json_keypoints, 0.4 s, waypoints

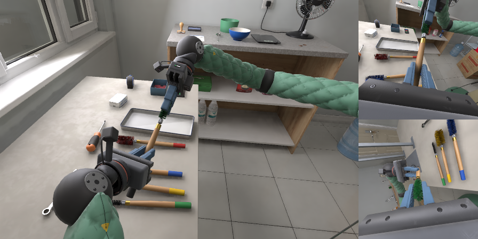R 799 -151 268, 16 82 -56, 1 -57 -82, 20. L 821 -36 200, -17 -91 -38, -98 18 0, 17. Camera 680 308 577, 14 -79 -59, -98 -20 4
{"right": {"points": [779.9, -248.8, 335.0, 798.4, -139.7, 284.6, 799.0, -162.3, 251.7]}, "left": {"points": [841.7, 73.5, 244.9, 803.1, -32.3, 199.8, 839.1, -39.1, 199.7]}}

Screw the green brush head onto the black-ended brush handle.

{"right": {"points": [779.5, -248.5, 333.5, 811.9, -146.1, 277.2, 785.4, -154.3, 257.5]}, "left": {"points": [841.8, 73.4, 244.9, 811.0, -34.0, 199.9, 831.0, -37.7, 199.9]}}
